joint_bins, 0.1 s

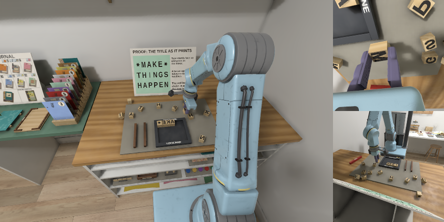R joints 6 29 5 107 -9 53 69, 542 7 84, -1 11 -99, 100 4 -1, 29. Torso joints 432. Camera 19 175 620, 68 -8 -72, -12 -99 0

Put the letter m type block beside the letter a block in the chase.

116 124 124 136 124 121 145 0 128
